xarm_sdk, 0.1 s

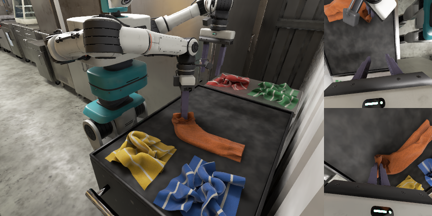R 439 -20 982, 12 -15 -98, 61 -77 19, 7. L 435 185 1107, 0 -9 -100, -100 0 0, 57. Base. Camera 732 -537 1382, -52 67 -53, 79 62 0
right.set_servo_cartesian([438.9, -20.3, 981.6, 169.2, 0.0, 38.7])
right.set_gripper_position(45)
left.set_servo_cartesian([435.3, 185.2, 1106.9, 179.9, -5.1, -90.0])
left.set_gripper_position(377)
base.move(0.0, 0.0, 0.0)

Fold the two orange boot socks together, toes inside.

right.set_servo_cartesian([441.9, -21.6, 992.8, 171.0, 0.2, 41.2])
right.set_gripper_position(32)
left.set_servo_cartesian([435.5, 185.0, 1106.9, 179.9, -5.0, -90.0])
base.move(0.0, -0.1, 0.0)
